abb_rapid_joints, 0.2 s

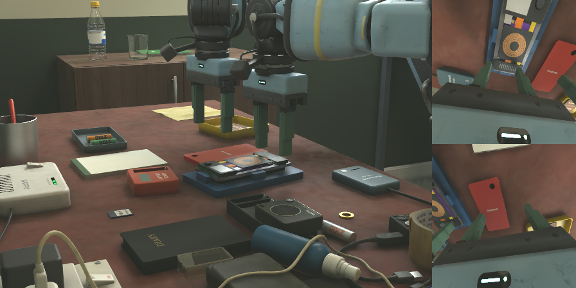R joints 117 31 -85 93 -96 92 -130, 552 -146 63, 0 0 -100, 19 -98 0, 84. L joints 116 15 -86 91 83 -92 87, 510 19 54, -1 1 -100, 19 -98 -1, 52. Torso joints 313. Camera 954 828 300, -37 -89 -26, -92 39 0
T_ROB_R: MoveAbsJ [116.6,31.4,-85.1,93.0,-95.7,91.7,-129.7], vmax, fine, tool0;
T_ROB_R: g_MoveTo 84.0;
T_ROB_L: MoveAbsJ [115.7,14.8,-86.4,90.7,83.1,-92.2,86.6], vmax, fine, tool0;
T_ROB_L: g_MoveTo 51.7;
Set_torso [313.5];

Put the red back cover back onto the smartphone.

T_ROB_R: MoveAbsJ [116.3,30.2,-85.2,93.5,-96.0,91.7,-127.9], vmax, fine, tool0;
T_ROB_L: MoveAbsJ [116.2,21.3,-85.9,95.7,84.0,-92.7,85.0], vmax, fine, tool0;
T_ROB_L: g_MoveTo 28.9;
